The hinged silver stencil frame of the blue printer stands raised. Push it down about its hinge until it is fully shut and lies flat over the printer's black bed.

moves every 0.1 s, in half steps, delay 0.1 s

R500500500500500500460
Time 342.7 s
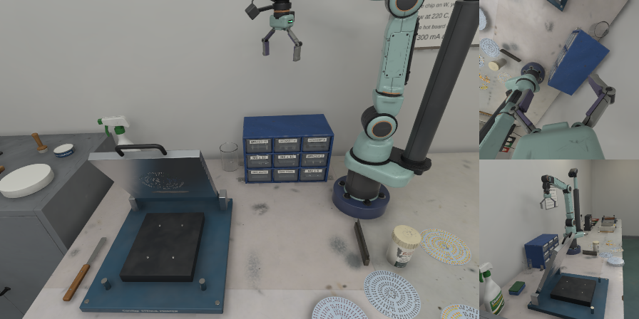C534 R525546436500600500433500574092e587515417

R485506492497494503460
R461514478495488507460
R444520468494482511500
R437522463492480512460
R439522463492478512460
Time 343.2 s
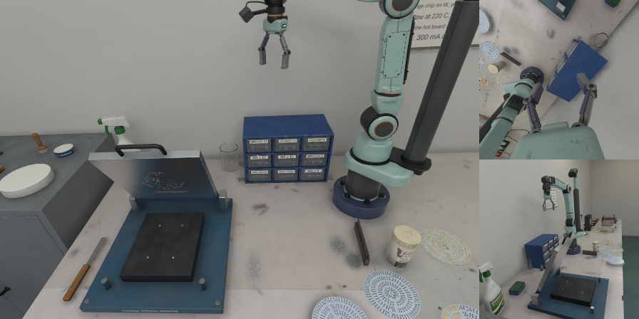C534 R518548432496600497428499569053e584515417

R441522465492478512460
R432524461492476512471e426516516
R416528455489472515500
R401534447486468518500
R391538440483464520500e407542555
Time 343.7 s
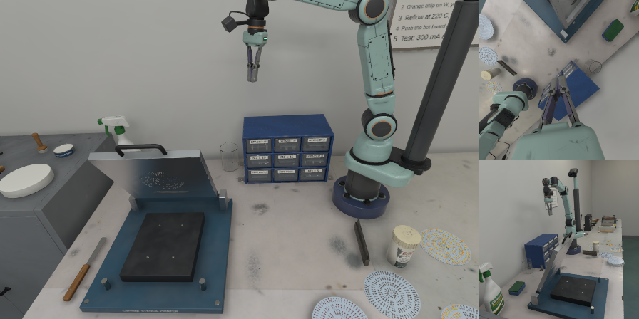C534 R503554424488599490417495555000e569518418

R386540436482460522500e415546555
R382538432482460525500e426546546
R377538428483458526500e425550525
R379540423483458526500
R384542419483458526500
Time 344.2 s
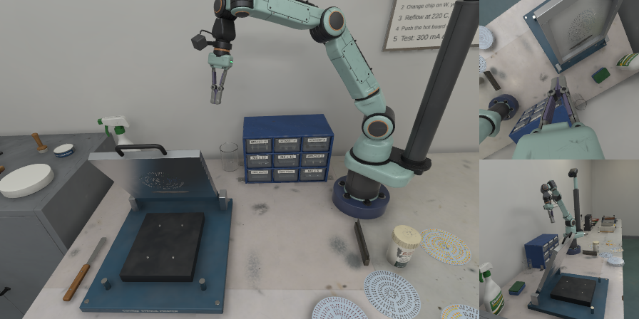C534 R479562410478594474406487530000e551527427

R394544418483460523500
R405542422486464521500
R427536434489472518500
R449526449492480512500
R470514470495488507500
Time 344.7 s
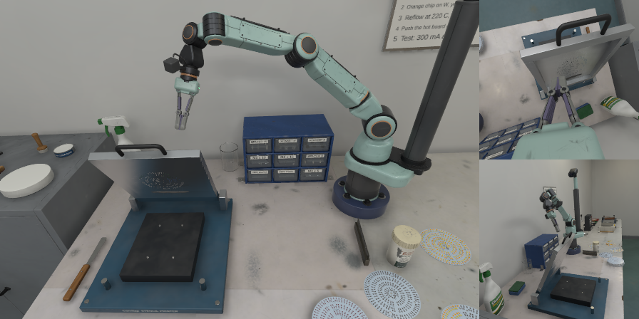C534 R459571396474587458404475508000e535540423

R485506484
hold
hold
hold
R499510482
R499522463
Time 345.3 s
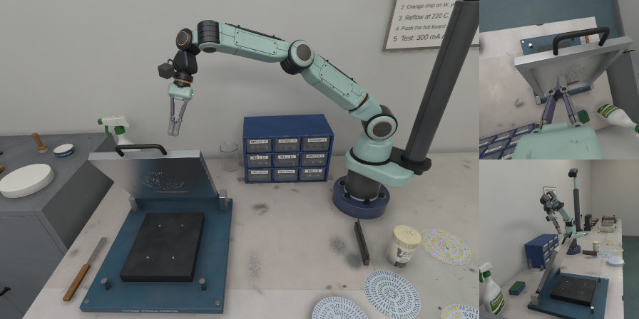C534 R456572393474586456404473505000e532543421

R497528452
R498528450
R498524453
R498524453
R497532443
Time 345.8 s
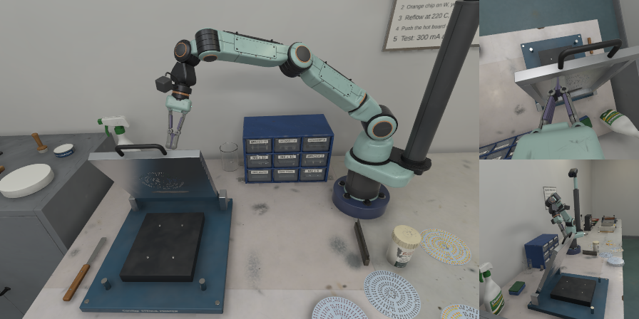C534 R456577384474586456404473505000e531544419

R495542429
R496558415
R495572408e475538466
R496584406e472546466
R496592409
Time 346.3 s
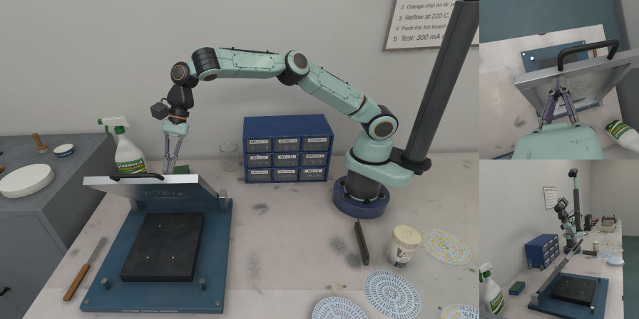C534 R455588368474586456404473505000e527550412

R497598416
R497604422
R498610432
R499612439
R499608452
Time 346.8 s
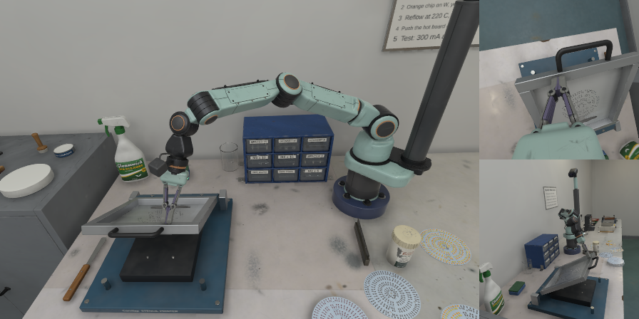C534 R454607353474586456404473505000e523559407

R499600463
R498588474
R499576482
R499562487
R500550492e493536498
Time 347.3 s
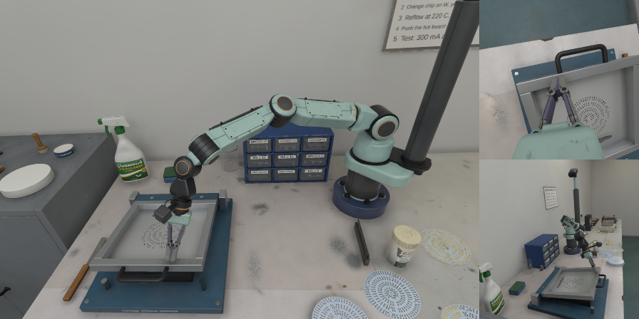C534 R454627345474586456404473505000e520570403

R500540494
R500532497
R500528500
R500526500
R500528500500500500500
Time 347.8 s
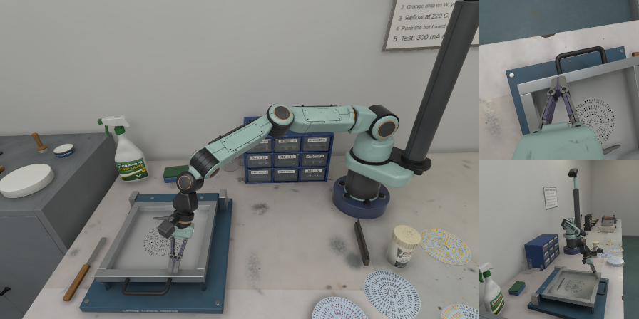C534 R454634344474586456404473505000e519575402

R500528500
R500526500
hold
hold
hold
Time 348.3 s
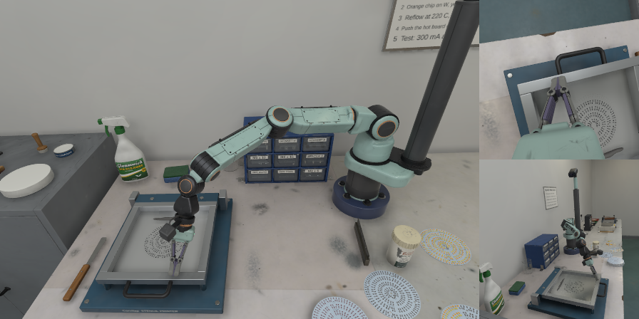C534 R454637344473585455404473505000e519577402

R503488506501500501540
R506460513501500501540
R510418520500500500540
R513386523500500500540
R516376526500500500540
R516380526500500500540e520432522
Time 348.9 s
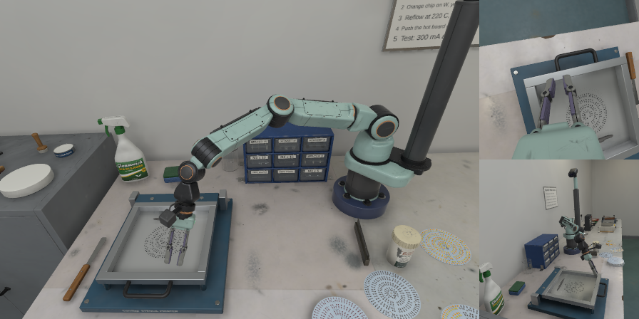C534 R455626346473585455404472505025e520569406

R513400523500500500540
R510424517501500499531
R507454510
hold
hold
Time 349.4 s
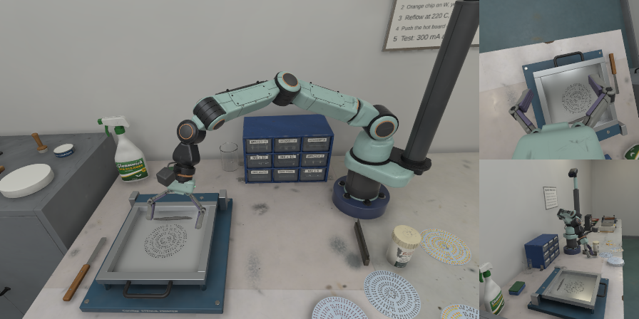C534 R458607351473586456404472505092e523558410

hold
hold
hold
hold
hold
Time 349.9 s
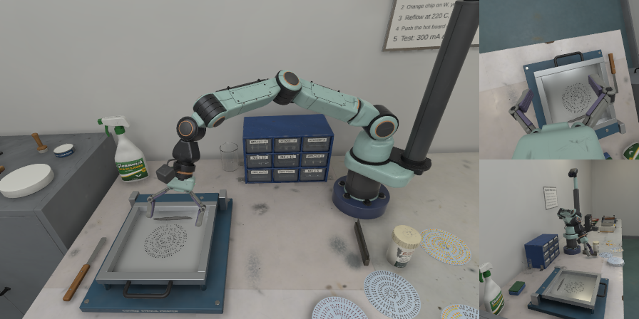C534 R458606351473586456404473505092e524557409

hold
hold
hold
hold
hold
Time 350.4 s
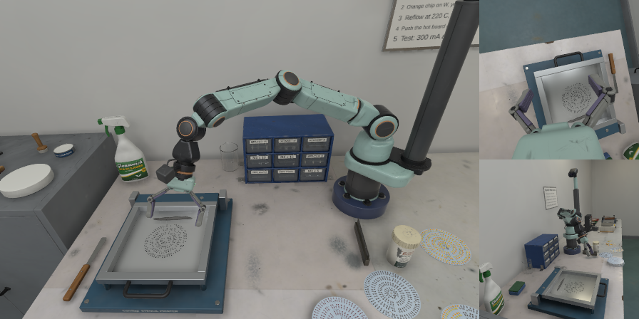C534 R458606351473586456404473505092e524557409

done
